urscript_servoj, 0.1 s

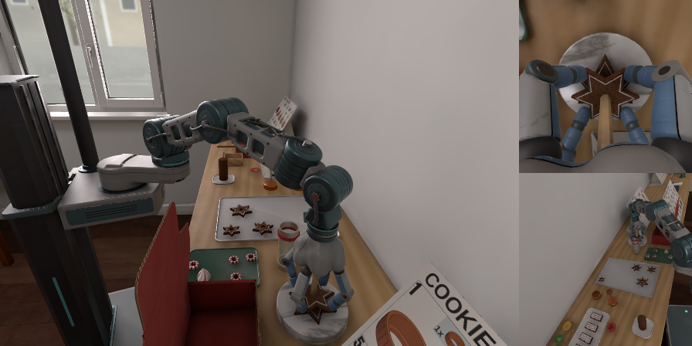R joints 24 37 63 50 0 67 -1, 461 -533 55, 0 0 -100, 48 -87 0, 71, tips 0 -45 157, 45 0 157, 0 45 157, -45 0 157. Torso joints 574. Base. Camera 190 -887 540, 33 85 -42, 94 -35 2
servoj([0.4245, 0.6526, 1.0909, 0.8773, -0.0011, 1.1721, -0.0116])
rq_move(141)
set_thumb([0.000, -0.045, 0.157])
set_index([0.045, 0.000, 0.157])
set_middle([0.000, 0.045, 0.157])
set_ring([-0.045, 0.000, 0.157])
set_torso([0.574])
set_base([0.000, 0.000, 0.0000])

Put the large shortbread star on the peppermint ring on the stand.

servoj([0.4235, 0.6536, 1.0901, 0.8782, -0.0010, 1.1704, -0.0117])
rq_move(165)
set_thumb([0.000, -0.044, 0.156])
set_index([0.043, -0.001, 0.157])
set_middle([0.000, 0.043, 0.157])
set_ring([-0.043, -0.001, 0.157])
set_base([0.000, 0.000, 0.0002])
